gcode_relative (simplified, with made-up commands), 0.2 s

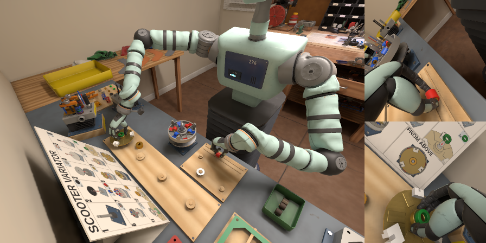R 600 -304 36, 2 0 -100, 100 -8 2, 23, tips 12 20 104, 20 55 105, 5 56 105. L 369 86 19, 0 0 -100, -3 100 0, 7, tips 13 -25 104, 13 -53 105, 6 -37 62. Base. Camera 770 292 580, -52 -54 -66, -70 71 -4

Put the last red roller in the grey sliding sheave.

T1 G91 G1 X0.0 Y0.0 Z0.0 A0.0 B0.0 C0.0 S7.3
T2 G91 G1 X0.5 Y0.2 Z5.4 A0.0 B0.0 C0.0 S0.0
T2 M100 (thumb) 1.0 -8.2 -2.7
T2 M100 (index) 1.9 8.8 -2.7
T2 M100 (middle) 0.0 0.0 -2.1
